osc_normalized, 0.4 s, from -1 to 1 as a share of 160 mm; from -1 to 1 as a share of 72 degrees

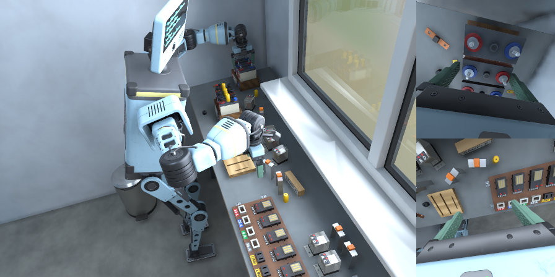R 333 -436 204, 0 1 -100, 0 -100 -1, 110. L 568 457 131, 0 0 -100, 100 -4 -1, 110. Base. Camera 96 -1275 1113, 7 76 -65, 96 -22 -15

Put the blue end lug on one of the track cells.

[0.000, 0.000, 0.000, 0.000, 0.000, 0.000, -1.00, -0.309, -0.212, 0.188, 0.000, -0.003, -0.372, -1.00, 0.000, 0.000, 0.000]
